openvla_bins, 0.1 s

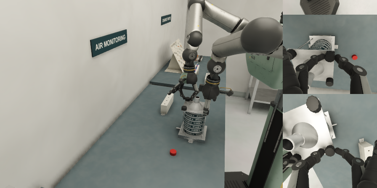R 257 18 1092, 4 93 36, -82 -17 54, 24, tips 0 -22 145, 23 103 129, 0 20 147, -23 98 133. L 318 80 966, -2 86 50, -43 45 -78, 22, tips 0 21 145, 23 -102 129, 0 -20 147, -23 -103 129. Base. Camera 681, -1 -90 -43

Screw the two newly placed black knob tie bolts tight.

128 128 128 129 164 142 13 128 134 126 128 125 131 128 121 125 128 126 130 128 128 128 127 161 146 9 128 124 126 128 130 130 128 134 125 128 128 128 128 128 128
